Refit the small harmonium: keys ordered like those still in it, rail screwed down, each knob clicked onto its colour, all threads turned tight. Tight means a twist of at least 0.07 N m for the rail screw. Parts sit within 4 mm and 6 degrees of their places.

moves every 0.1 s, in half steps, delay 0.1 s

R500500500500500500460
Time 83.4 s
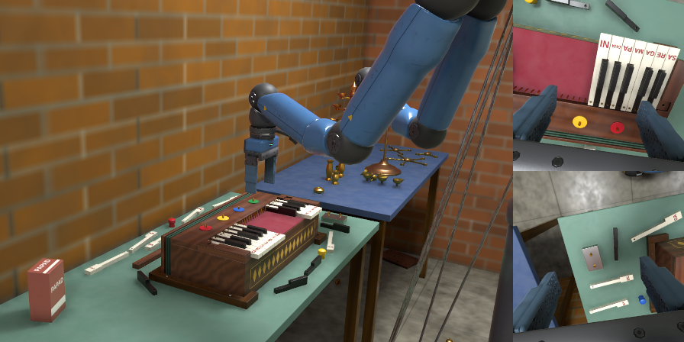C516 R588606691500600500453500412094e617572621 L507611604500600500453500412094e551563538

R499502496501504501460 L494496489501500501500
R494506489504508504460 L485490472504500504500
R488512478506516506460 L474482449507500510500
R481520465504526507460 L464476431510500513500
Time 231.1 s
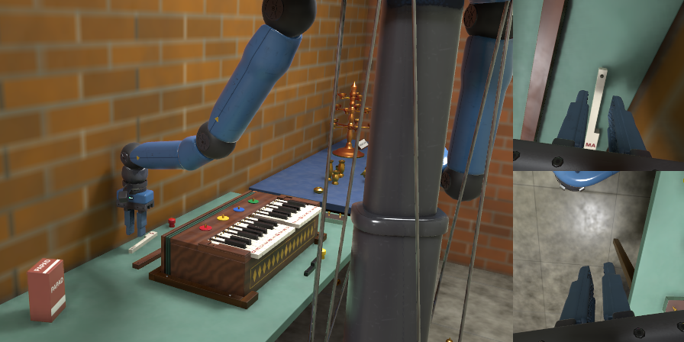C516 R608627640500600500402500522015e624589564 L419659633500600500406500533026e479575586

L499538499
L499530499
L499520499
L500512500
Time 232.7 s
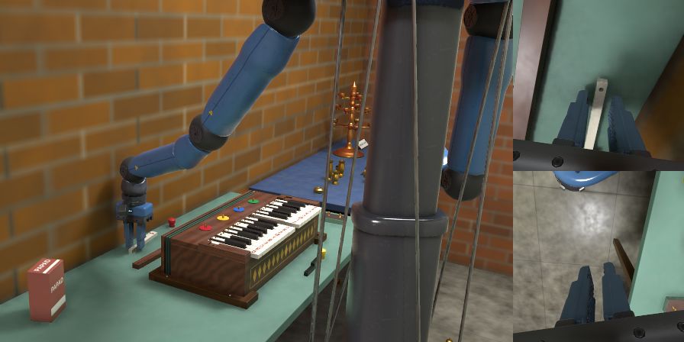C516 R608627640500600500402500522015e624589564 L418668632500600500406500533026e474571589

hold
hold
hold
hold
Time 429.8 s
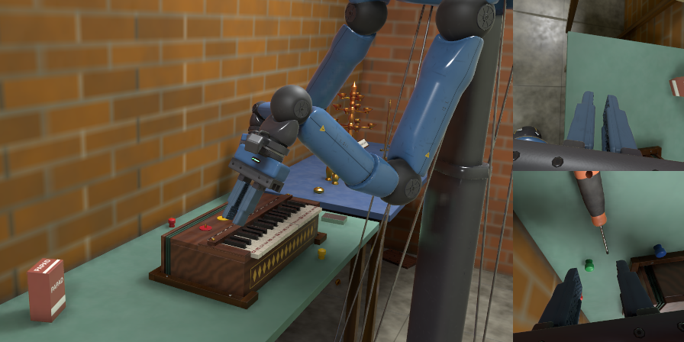C516 R497639743480587454591499458043e547570702 L493593492458588479422477558015e577584535

R430516426504532493500
R428516425506532494500
R430516426507532493500
R431516425507532493500
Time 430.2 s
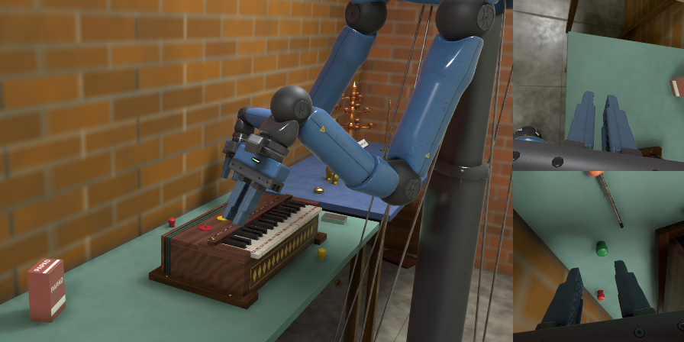C516 R480643725475590465577496436039e547578688 L493593492458588479422477558015e577584535

R430516426506532494500
R431516425506532494500
R431514427506532494500
R431516425506532494500
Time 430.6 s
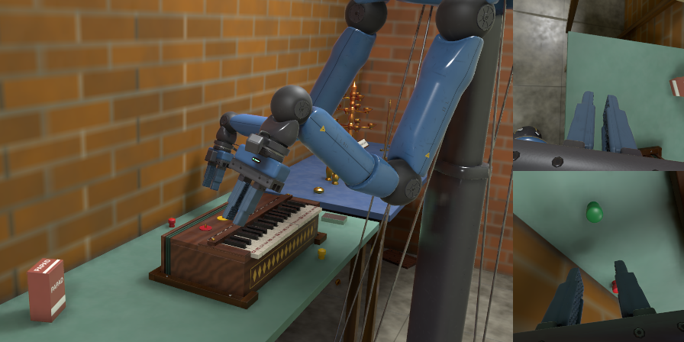C516 R464647709473593476559496419039e544581677 L493593492458588479422477558015e577584535

R431516425507532493500
R431514427507532493500
R434514427504532493500
R437514430506530494500
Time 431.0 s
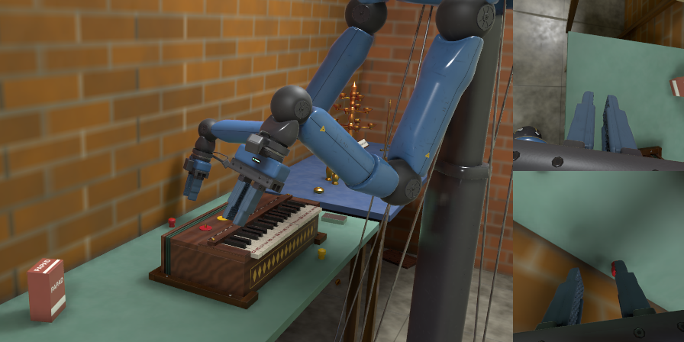C516 R449650692475596488537498407039e537580670 L493593492458588479422477558015e577584535

R450516446504524496500
R465516461503516497500
R481514479501510499500
R494510494
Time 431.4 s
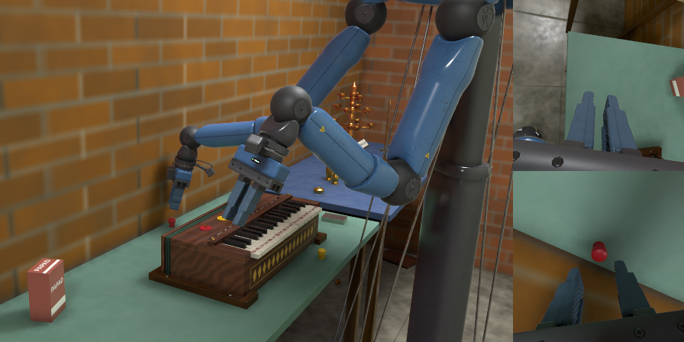C516 R438654681477597495522500402039e527575665 L492593492458588479422477558015e577584535

hold
R501500501
R500500500
hold
R500500500
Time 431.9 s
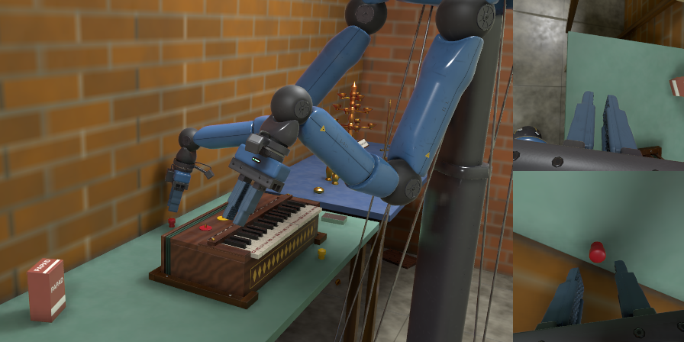C516 R438655681476597495520500402039e526574665 L493593492458588479422477558015e577584535

R500510500
R500524500
R500534500
R500538500
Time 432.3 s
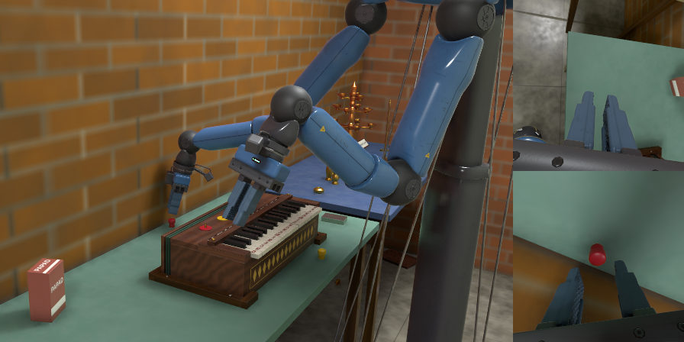C516 R438658681476597495521500402039e525573666 L493593492458588479422477558015e577584535

R499534499
R501528499
R501518499
R501508501
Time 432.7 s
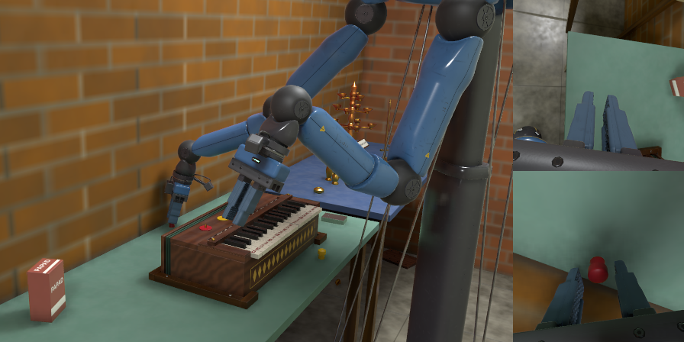C516 R438666681477597495521500402039e519569667 L493593492458588479422477558015e577584535

R501504501
hold
hold
hold
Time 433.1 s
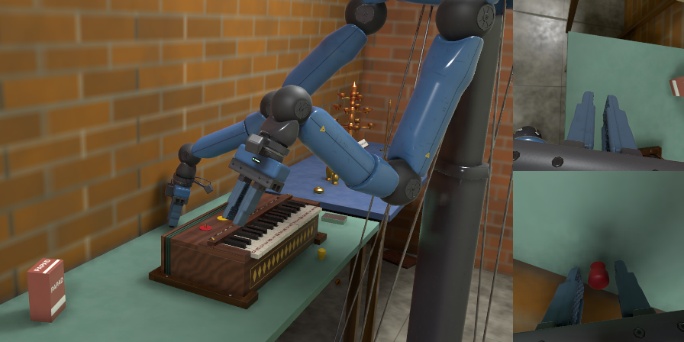C516 R438667681476597495521500402039e518567667 L493593492458588479422477558015e577584535

R500498500500500500461
hold
hold
hold
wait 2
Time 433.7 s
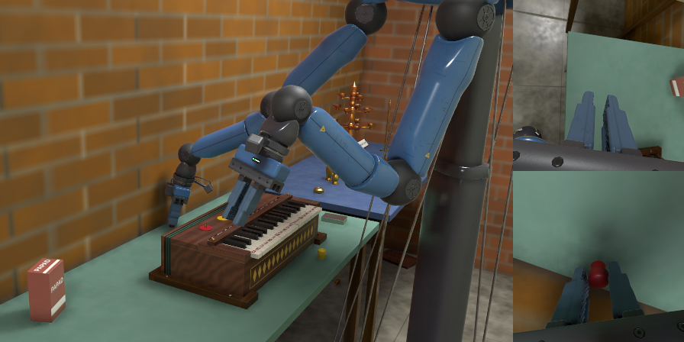C516 R438667681476597495521500402023e518568667 L493593492458588479422477558015e577584535

hold
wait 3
R500488500
R500474497
R507462487500498500500
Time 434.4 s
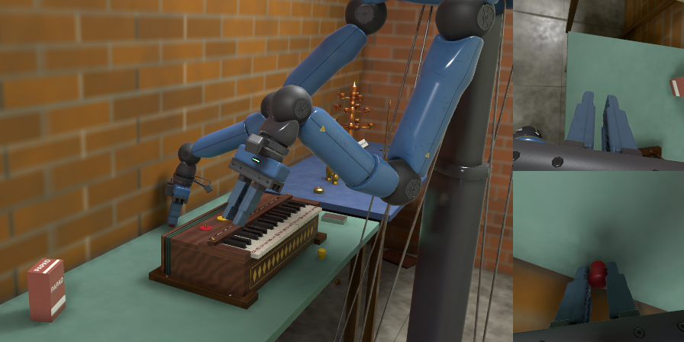C516 R438666681476597495521500402022e519569667 L493593492458588479422477558015e577584535

R512452473
R523448450500498500500
R532446430500496500500
R537446419500494500500
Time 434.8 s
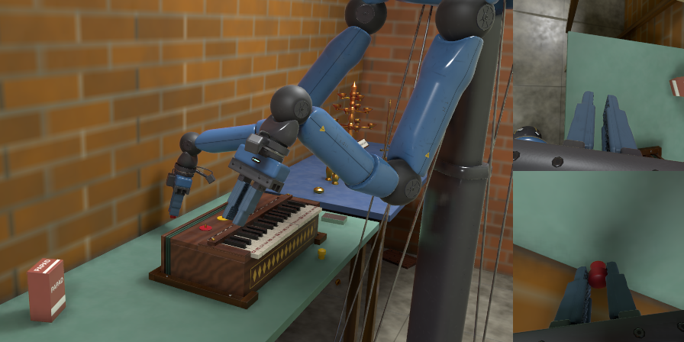C516 R441656675476597495522500402022e530577662 L493593492458588479422477558015e577584535

R538446415500494500500
R537446413499494499500
R537448413499494499500
R540448413499494499500
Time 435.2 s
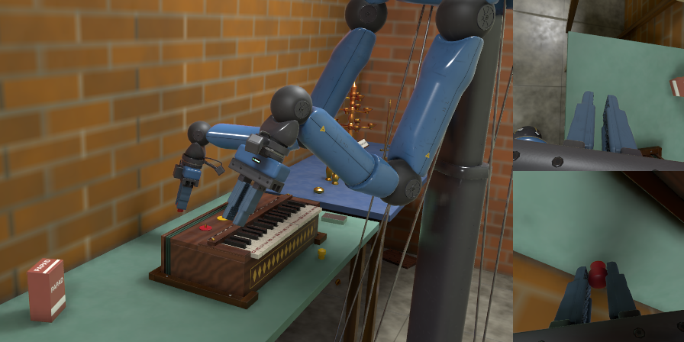C516 R449644656476597494526500403022e542583655 L493593492458588479422477558015e577584535

R540448413499494499500
R538452412500494500500
R538460409500494500500
R542474405499494499500
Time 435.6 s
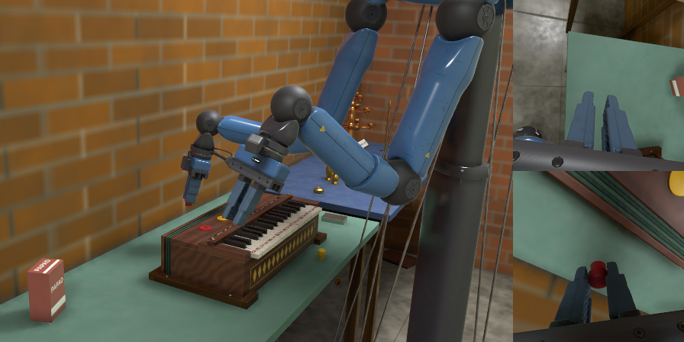C516 R456634640477597493530500404022e550586650 L493593492458588479422477558015e577584535

R542484402499494499500
R541492403499494499500
R541496409499494499500
R534500425499494501500
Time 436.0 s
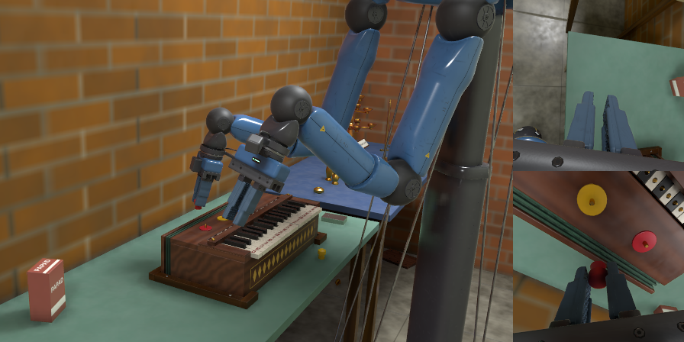C516 R466629616478597492534501406022e554587645 L493593492458588479422477558015e577584535

R523506447499496501500
R511508472
R504508490
R501506499
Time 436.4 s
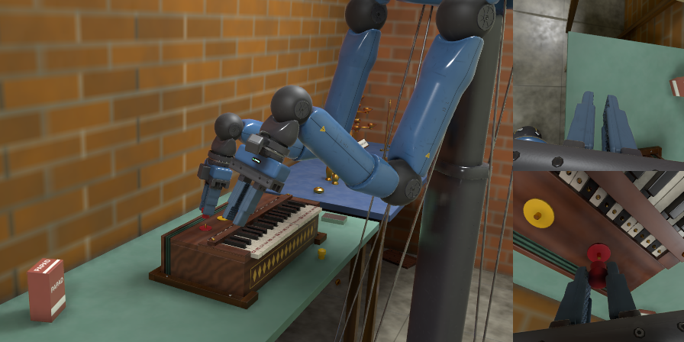C516 R472630603477597491537500407022e556587643 L493593492458588479422477558015e577584535

hold
hold
hold
R499506501
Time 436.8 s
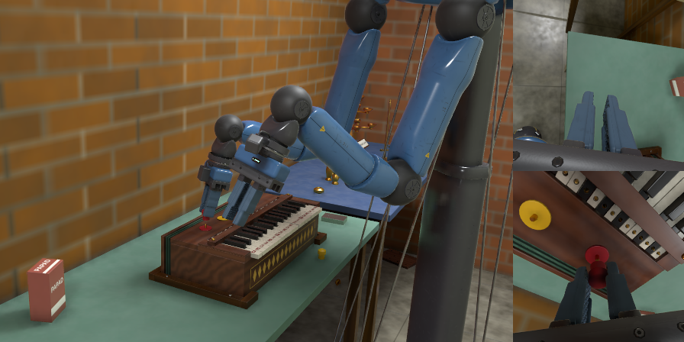C516 R472630603477597491537500407022e556587643 L493593492458588479422477558015e577584535

R499514501
R500516500
R500514500
R500512500
